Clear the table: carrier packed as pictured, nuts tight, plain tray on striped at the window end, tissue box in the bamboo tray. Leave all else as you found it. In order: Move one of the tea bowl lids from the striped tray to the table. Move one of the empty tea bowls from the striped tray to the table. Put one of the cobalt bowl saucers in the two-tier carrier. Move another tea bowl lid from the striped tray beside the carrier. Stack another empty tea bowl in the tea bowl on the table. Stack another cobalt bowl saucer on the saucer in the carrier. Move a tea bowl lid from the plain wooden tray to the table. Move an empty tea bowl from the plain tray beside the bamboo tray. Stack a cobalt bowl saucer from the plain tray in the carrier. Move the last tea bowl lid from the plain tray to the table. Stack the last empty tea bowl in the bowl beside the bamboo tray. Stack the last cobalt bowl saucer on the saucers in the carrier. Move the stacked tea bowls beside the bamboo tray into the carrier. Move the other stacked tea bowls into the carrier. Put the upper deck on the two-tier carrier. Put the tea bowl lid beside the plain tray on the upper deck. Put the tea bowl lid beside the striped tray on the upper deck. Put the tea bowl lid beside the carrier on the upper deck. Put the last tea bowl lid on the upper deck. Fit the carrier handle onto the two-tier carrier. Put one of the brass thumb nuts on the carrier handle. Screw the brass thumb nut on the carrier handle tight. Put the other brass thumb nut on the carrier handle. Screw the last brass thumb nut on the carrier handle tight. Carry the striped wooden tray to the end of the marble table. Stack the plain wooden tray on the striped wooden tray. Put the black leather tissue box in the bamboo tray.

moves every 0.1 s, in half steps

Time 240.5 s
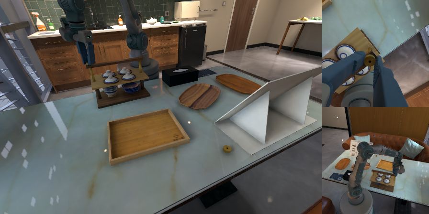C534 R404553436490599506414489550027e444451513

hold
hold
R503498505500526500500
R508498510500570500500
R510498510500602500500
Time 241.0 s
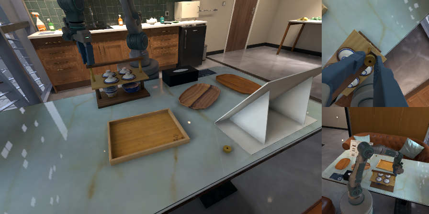C534 R404553437492599508429489569027e443451512

R514498508500612500500
R515498506500612500500
R515498503500612500500
R516498500498614501500
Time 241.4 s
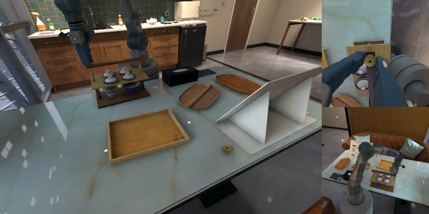C534 R407553438499599511503489599026e442451511

R514498497498614501500
R513498495499614498500
R511498491499612498500
R509498491498612501500
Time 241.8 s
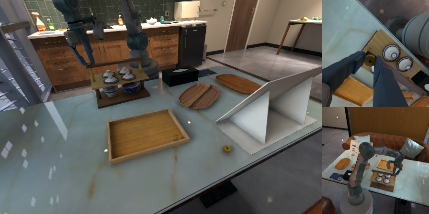C534 R410553437507599507576490564026e442451511

R508498489498614501500
R505498488497614499500
R500498488497612499500
R499498489500612500500
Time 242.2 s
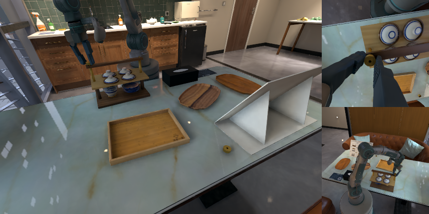C534 R411553434509600499599490486026e442451513

R494500489500612500500
R492500490498610501500
R492500493498610501500
R488500495498612501500
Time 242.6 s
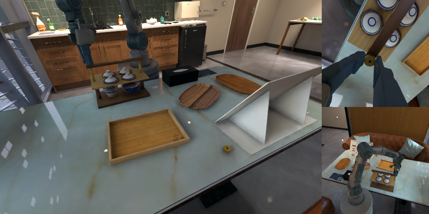C534 R409553431505600492556491418026e443450515

R487500498498612501500
R487500501498612501500
R489500504498612501500
R488500507498612501500
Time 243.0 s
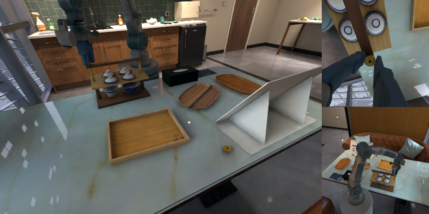C534 R406553431497600491476490403026e444450516

R489500509498612501500
R491500512498612501500
R493500513499612503500
R496500514501612502500
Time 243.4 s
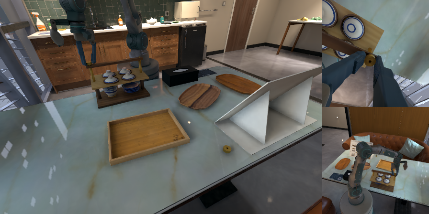C534 R404553433491599495412490453026e444450515

R499500514501612502500
R501500513501586502500
R501500506501542502500
hold
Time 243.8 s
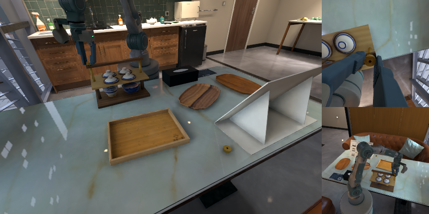C534 R404553435490599502401489511026e444450514

R501500502
hold
R501500502498500501511
hold
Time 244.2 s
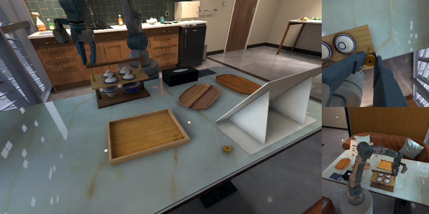C534 R404553435489599501401489512027e444450514

hold
hold
R502496499500474500500
R498492492500428500500
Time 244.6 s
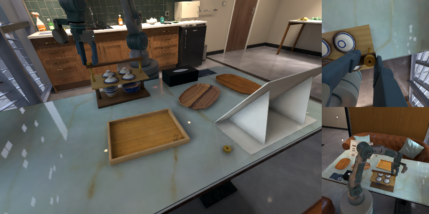C534 R403554434489599500401489499037e444450514

R498490488500396500500
R502494487500388500500
R508498489500388500500
R511498491500388500500
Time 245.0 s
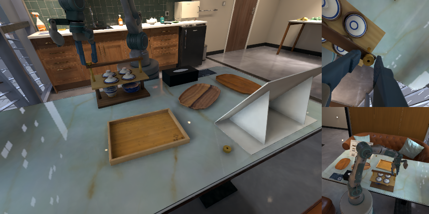C534 R404553431492599493434490425037e444450515

R515496494499388498500
R516498496499388498500
R516498500499388498500
R516498505500388500500
